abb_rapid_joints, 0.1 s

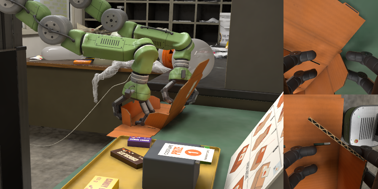R joints -13 20 23 42 42 -116 -127, 521 -77 6, -18 2 -98, -98 2 18, 46, tips 19 -30 130, 18 32 130, -18 32 131, -18 -32 131. L joints 4 40 5 36 49 -95 -133, 640 150 27, 5 -33 -94, 90 42 -10, 48, tips 19 32 131, 18 -32 131, -18 -32 131, -18 32 131. Torso joints 767. Base. Camera 935 -1198 369, -31 93 -22, 95 32 3
T_ROB_R: MoveAbsJ [-13.4,19.8,23.5,41.5,42.3,-116.0,-126.9], vmax, fine, tool0;
T_ROB_R: g_MoveTo 45.6;
T_ROB_R: Set_thumb [18.7,-29.9,130.5];
T_ROB_R: Set_index [18.4,31.7,130.2];
T_ROB_R: Set_middle [-18.4,32.1,130.6];
T_ROB_R: Set_ring [-18.4,-32.3,130.7];
T_ROB_L: MoveAbsJ [3.7,39.7,5.1,35.8,48.6,-94.8,-132.6], vmax, fine, tool0;
T_ROB_L: g_MoveTo 47.6;
T_ROB_L: Set_thumb [18.8,31.8,130.7];
T_ROB_L: Set_index [18.4,-31.8,130.8];
T_ROB_L: Set_middle [-18.4,-31.7,130.8];
T_ROB_L: Set_ring [-18.4,32.2,130.9];
Set_torso [767.3];
Set_base [0.0,0.0,0.0];

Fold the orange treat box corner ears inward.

T_ROB_R: MoveAbsJ [-13.2,21.3,21.8,39.6,42.1,-115.3,-127.4], vmax, fine, tool0;
T_ROB_R: g_MoveTo 45.9;
T_ROB_R: Set_thumb [19.1,-31.7,132.5];
T_ROB_R: Set_index [18.4,29.5,129.5];
T_ROB_R: Set_middle [-18.4,32.2,130.6];
T_ROB_R: Set_ring [-18.4,-35.1,132.7];
T_ROB_L: MoveAbsJ [4.4,43.8,4.0,29.8,52.3,-97.3,-123.7], vmax, fine, tool0;
T_ROB_L: g_MoveTo 47.9;
T_ROB_L: Set_index [18.4,-32.6,130.1];
T_ROB_L: Set_middle [-18.4,-32.3,130.8];
T_ROB_L: Set_ring [-18.4,31.7,131.2];
Set_base [0.1,-0.1,0.0];
